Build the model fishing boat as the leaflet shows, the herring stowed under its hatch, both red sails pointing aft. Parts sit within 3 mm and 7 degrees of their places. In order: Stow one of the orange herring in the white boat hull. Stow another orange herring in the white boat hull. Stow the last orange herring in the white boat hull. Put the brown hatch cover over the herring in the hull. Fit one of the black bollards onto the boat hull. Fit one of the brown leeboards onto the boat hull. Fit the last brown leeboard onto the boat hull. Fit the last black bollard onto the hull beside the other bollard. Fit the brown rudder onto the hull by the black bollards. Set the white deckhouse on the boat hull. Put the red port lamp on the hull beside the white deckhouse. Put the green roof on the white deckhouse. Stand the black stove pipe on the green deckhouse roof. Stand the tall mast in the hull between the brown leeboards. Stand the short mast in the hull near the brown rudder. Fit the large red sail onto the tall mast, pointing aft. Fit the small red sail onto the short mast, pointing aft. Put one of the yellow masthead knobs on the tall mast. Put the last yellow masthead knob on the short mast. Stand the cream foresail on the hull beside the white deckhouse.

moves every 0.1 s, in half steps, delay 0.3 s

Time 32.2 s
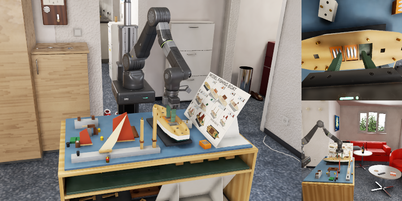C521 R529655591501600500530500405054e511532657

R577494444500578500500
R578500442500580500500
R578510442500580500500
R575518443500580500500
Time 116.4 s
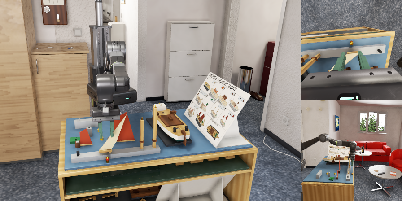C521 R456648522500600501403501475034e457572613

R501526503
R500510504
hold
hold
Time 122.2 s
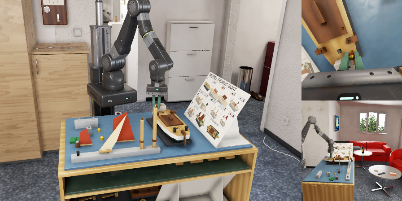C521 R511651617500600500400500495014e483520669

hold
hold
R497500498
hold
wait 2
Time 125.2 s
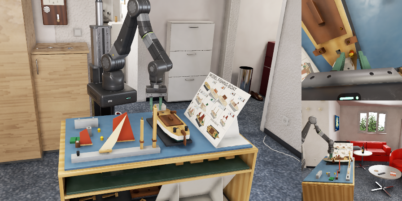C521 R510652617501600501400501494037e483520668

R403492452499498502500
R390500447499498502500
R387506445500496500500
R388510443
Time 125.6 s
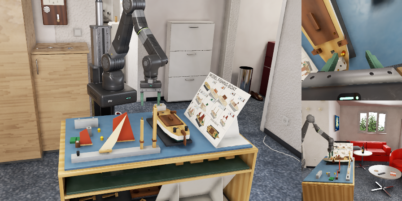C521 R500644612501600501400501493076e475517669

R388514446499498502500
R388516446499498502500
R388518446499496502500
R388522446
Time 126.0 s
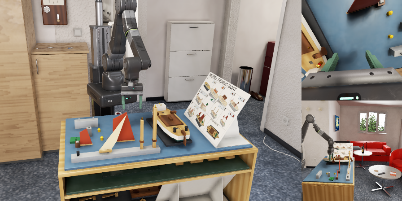C521 R476645599501600501400501491076e465518660

R389524444499498502500
R391526445497498501500
R393528446497496501500
R396532448
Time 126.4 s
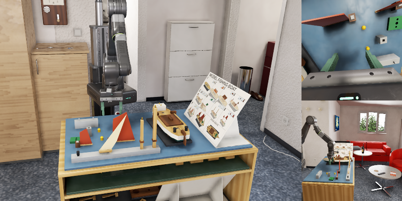C521 R454649588501600501401501489076e454523649

R401536451499498502500
R417538460499498502500
R437540469
R462538483
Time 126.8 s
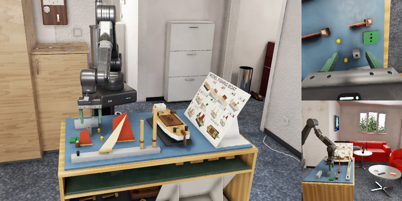C521 R427656574501600500401501487076e442532637

R485532494
R498520499
R501508503
R501500503
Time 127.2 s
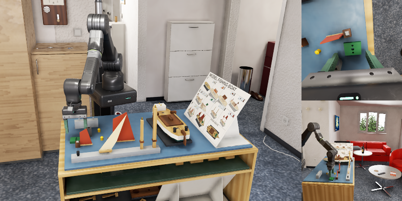C521 R412665567501600501401501486076e433541629

hold
hold
hold
hold
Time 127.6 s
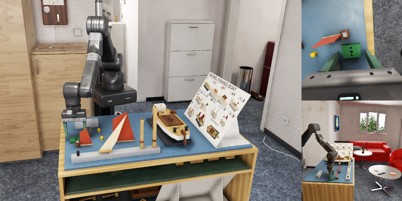C521 R411668566500600500401500486076e433543628

R503498502
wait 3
R501514503
R500530504
R501532503
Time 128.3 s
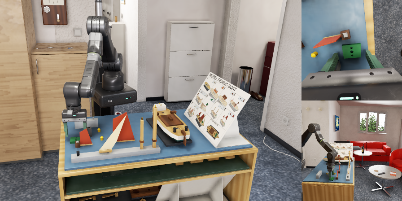C521 R412668566500600500401500486076e433543628

R501526503
R501514503
hold
hold
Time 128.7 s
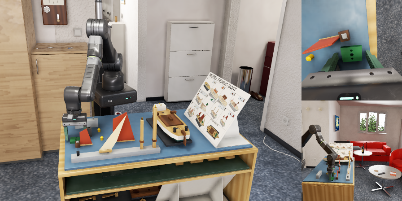C521 R412674566500600500401500486076e433546625

R501498503500500500460
R501498503500500500460
R501498503500500500460
hold
R500498500500500500460
R500498500500500500490
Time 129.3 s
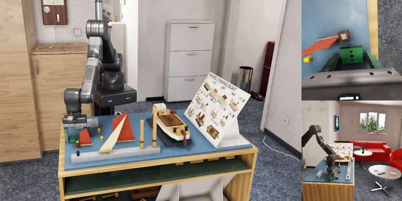C521 R412676566500600500401500486076e433548624

R501498503499500502490
R501498503499500502490
hold
hold
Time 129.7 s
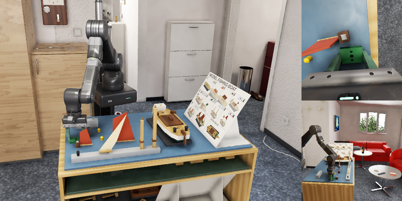C521 R412676566500600500401500486057e433548624

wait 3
R501482503
R502464504
R506448506
R515440511500498500500
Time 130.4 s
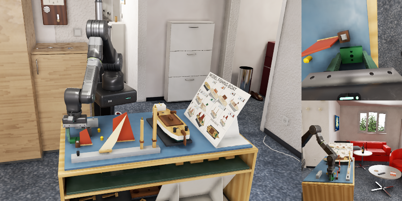C521 R412676566500600500401500486057e433548624

R541440526
R568444543500496500500
R587448554
R595454559501496498500
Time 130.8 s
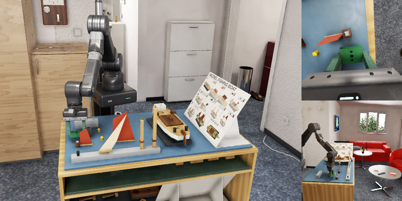C521 R413665567500600500401500485057e434541629

R601460562501494498500
R602464563501494498500
R604466564500496500500
R604470564500496500500
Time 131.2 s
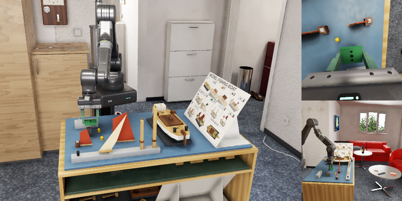C521 R431654578500600500402500483057e444529641

R604472564501494498500
R605474562501494498500
R605476562501496498500
R604478564501496498500
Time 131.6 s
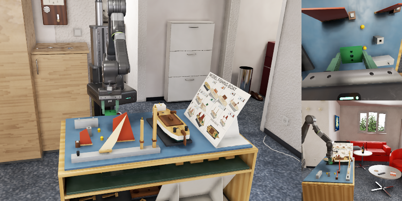C521 R451648590499600499402499479057e456520654

R604482564501494498500
R606484565500494500500
R606488565500496500500
R605490562501496498500
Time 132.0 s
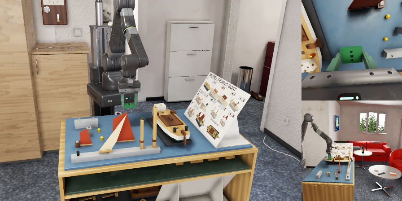C521 R477642606500600500403500475057e465515667

R596496557501494498500
R584502550
R565514539501498498500
R544522527501498498500
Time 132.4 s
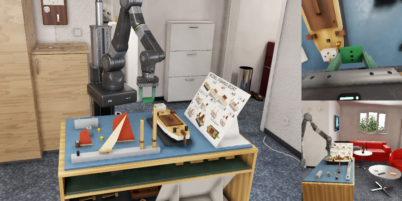C521 R498639618499600499404499472057e473513676

R523526513501498498500
R507526504
R499516502
hold
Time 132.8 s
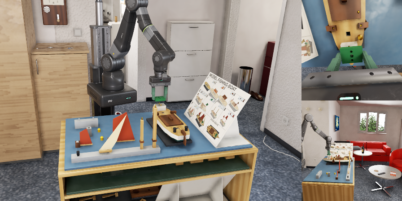C521 R516642629499600500405499469057e481515680

hold
hold
hold
R497498501
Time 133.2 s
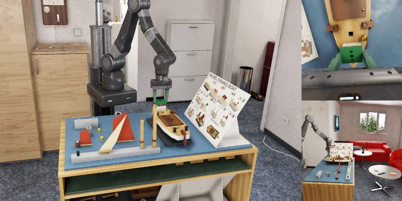C521 R517646629500600500405500469057e483516678

R496498500
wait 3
R499502502
R498504503
R498506503501500498500
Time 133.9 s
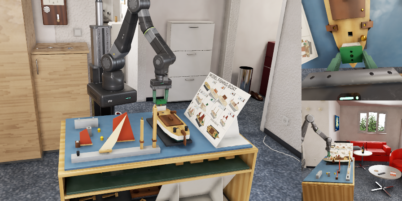C521 R517646629500600500405500469057e483516678

R497506501
R498506499
R499506502
R499508502
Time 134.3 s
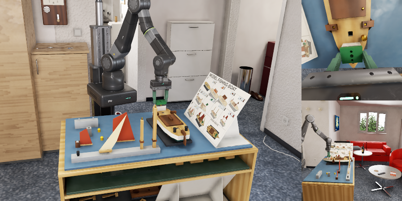C521 R517647629501600501405501469057e483516678

R497508501
R497504501
hold
R499502502
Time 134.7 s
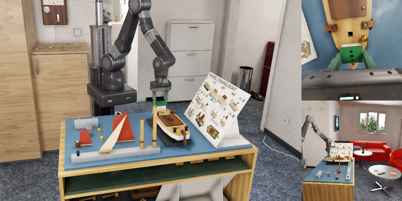C521 R517649629501600501405501469057e484517677

hold
hold
R499498502
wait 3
R497500501500500500511
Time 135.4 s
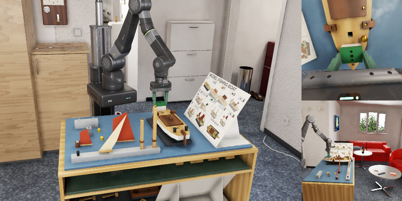C521 R516649629500600500405500469057e485518676

hold
hold
hold
hold
hold
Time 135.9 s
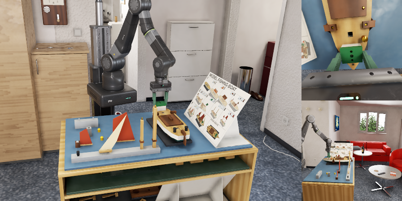C521 R516649629501600501405501469057e485518676

R499492502
R499478502
R494468499500500500463
R478466494
